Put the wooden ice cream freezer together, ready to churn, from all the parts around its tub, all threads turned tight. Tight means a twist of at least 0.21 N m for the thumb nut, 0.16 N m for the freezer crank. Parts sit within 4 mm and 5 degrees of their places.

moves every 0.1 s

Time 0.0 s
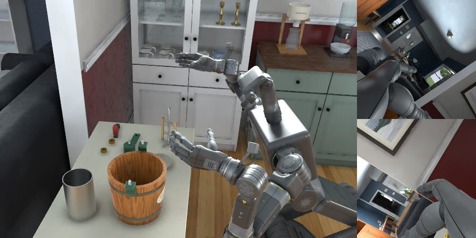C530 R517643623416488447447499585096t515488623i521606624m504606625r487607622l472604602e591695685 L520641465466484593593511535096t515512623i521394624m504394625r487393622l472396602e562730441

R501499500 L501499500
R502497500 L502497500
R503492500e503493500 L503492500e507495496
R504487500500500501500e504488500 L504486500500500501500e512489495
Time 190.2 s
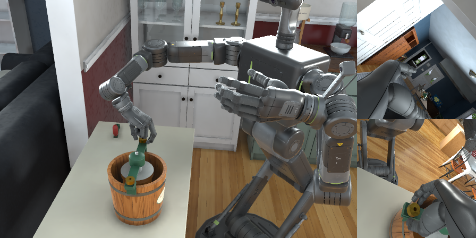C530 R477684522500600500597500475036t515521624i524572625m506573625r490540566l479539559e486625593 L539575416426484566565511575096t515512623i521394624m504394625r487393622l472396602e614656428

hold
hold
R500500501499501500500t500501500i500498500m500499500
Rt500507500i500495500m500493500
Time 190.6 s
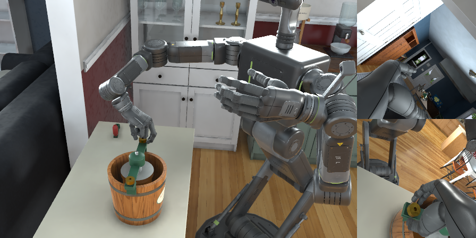C530 R477684523500600500597500475034t515522624i524571625m506572625r490540566l479539559e486625592 L539575416426484566565511575096t515512623i521394624m504394625r487393622l472396602e614657428

Rt500510500i500495500m500490500
R500499501500501500500t500504500i500495500m500495500
Rt500503500i500495500m500501500
R500499501500503500500t500501499i499499499m500498499
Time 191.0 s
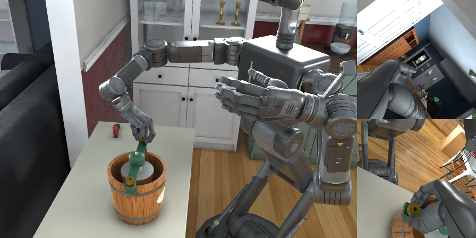C530 R477684523500600500596500474024t515528624i525567626m506568625r490540566l479539559e486625593 L539575416426484566565511575096t515512623i521394624m504394625r487393622l472396602e614657428

R500499501500512500500t500506499i499497499m500495499r500500499l500500499
R500499502500524500500r500500497l500500497
R500499502500539500500t501506499i499496499l501500497e504497538
R500499502500551500500t502507498i499496499m500496498r500500497
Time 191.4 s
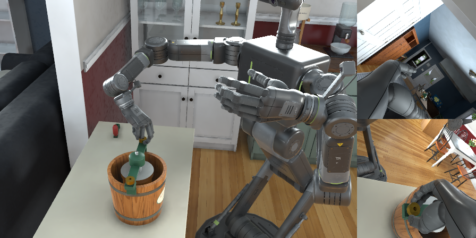C530 R477684523500600500579500438022t514529624i524567625m506566625r490540563l479539557e486625601 L539575416426484566565511575096t515512623i521394624m504394625r487393622l472396602e614657428

R501499502500556500500t502508498i499495499m500495498r500500497l501501498e510490548
R501499502499555500500t502509498i499494499l500500498e511483542
R501499502499548500500r500500497l500500498
R501499501499540500500l500500498
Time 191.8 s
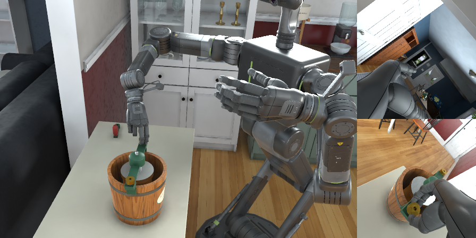C530 R477684523500600500519500402021t514530624i524567626m507566625r491540559l479539554e490619618 L539575416426484566565511575096t515512623i521394624m504394625r487393622l472396602e614657428

R501499501500536500500r500501497l500501498
R501499501500534501500t502507498i499495499l500501498e503483506
R501499501500533500500t502506499i500496499m499497499e502480501
R502499501499532500500r499501499l500501499
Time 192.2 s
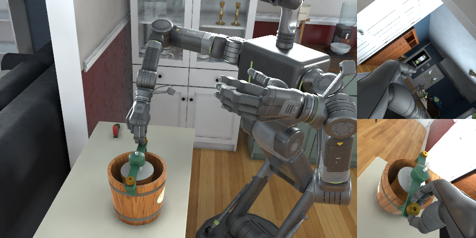C530 R477685523500600500472500404022t515529624i524567626m506565625r491541557l479540552e491612621 L539575416426484566565511575096t515512623i521394624m504394625r487393622l472396602e614656428

R502499500500532500500
R501499500500537500500t502507498i499496499r499502499l500501500
R501499500500543500500t502508498i499495499m500496499l500501500
R501499499500549500500t502509498e489504472
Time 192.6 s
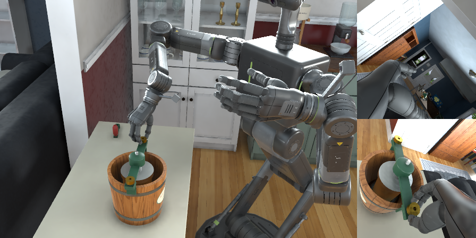C530 R478684523500600500427500432021t515529624i524567625m506565625r490543556l478542551e490613617 L538574416426484566565511575096t515512623i521394624m504394625r487393622l472396602e613657428

R501499499500553500500t502510497i499494498
R500499499500557500500
R500499499500558500500t503510497e491504447
R500498499501558500500i499496499
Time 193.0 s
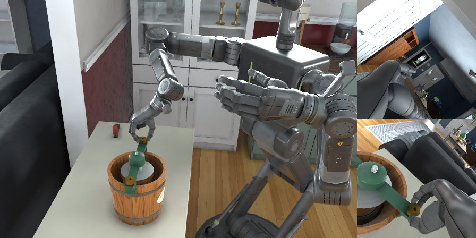C530 R478684523501600499400501504021t514528624i524565625m506564625r490543556l478542551e486615600 L539574416426484566565511575096t515512623i521394624m504394625r487393622l472396602e613657428

R500498499501559500500e498507445
R500499499501559500500e502497447
R500499499501558500500e506482450 Le501499501
R500498500501553500500e508475456 Le501499499
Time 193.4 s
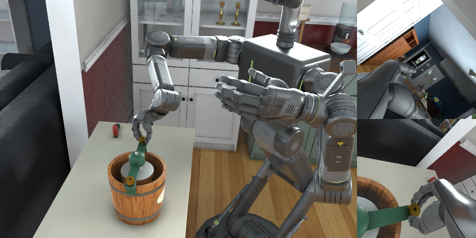C530 R478685523500600500433500574021t513529624i524566625m506564625r490543556l478542551e487613579 L539575416426484566565511575096t515512623i521394624m504394625r487393622l472396602e614656429

R499498500500545500500e507484469 Le501501498
R499498500500531499500e505493482
R499498501500516499500
Rt506510497m500496498
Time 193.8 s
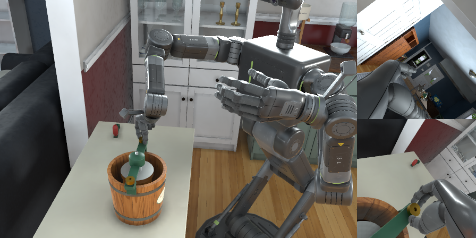C530 R478685522500600500464500593021t513529624i524566625m506565625r490543556l478542551e490609571 L539575416426484566565511575096t515512623i521394624m504394625r487393622l472396602e614656428

hold
hold
R500499501500500500500
hold
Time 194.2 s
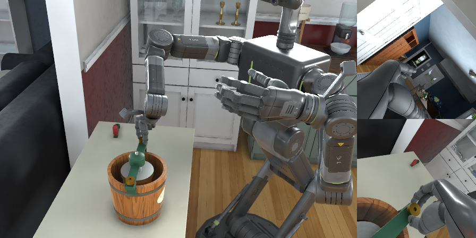C530 R478685522499600501464499593021t514529624i524566625m506564625r490543556l478542551e490609570 L539575416426484566565511575096t515512623i521394624m504394625r487393622l472396602e614656428

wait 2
Rt504510498m500497499
R499498500499498499500t502504500i500498500m500499500
R499498500499488499500t500499500i500501500m500501500
R499499501499476499500i500501500
